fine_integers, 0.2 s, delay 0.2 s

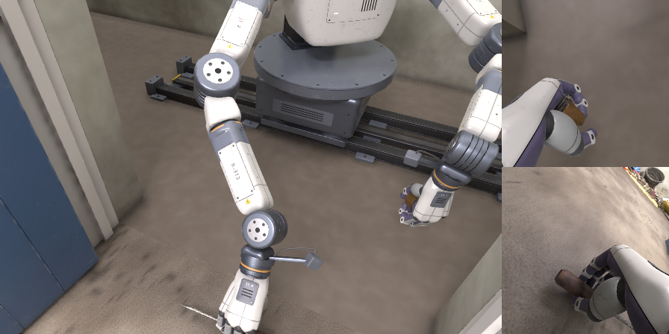R 694 -457 33, 6 -6 -100, 80 -60 8, 20, tips 15 27 125, 20 62 126, 4 62 125, -12 60 122, -28 59 109. L 531 -17 110, -69 9 -71, -67 30 68, 11, tips 14 -29 123, 22 -52 99, 3 -58 116, -12 -51 94, -20 -32 80. Base. Camera 977 -542 746, -71 22 -67, 29 96 1
69389,-45677,3345,27373,13707,421,1985,1531,2725,12459,2039,6205,12558,436,6216,12509,-1232,5992,12158,-2799,5885,10913,53138,-1677,10975,14349,-20300,-6894,1072,1389,-2905,12311,2190,-5198,9915,321,-5757,11628,-1157,-5057,9401,-2006,-3200,7996,0,0,0

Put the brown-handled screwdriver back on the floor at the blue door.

69401,-45639,3191,27353,13638,471,523,1540,5065,11642,2000,4743,12059,394,5774,12289,-1177,5521,11982,-2793,5882,10915,53153,-1674,11044,14356,-20312,-6877,0,1194,-3410,12234,2166,-5150,9816,328,-5661,11604,-1134,-4771,9079,-1716,-3324,8083,-3,2,-4
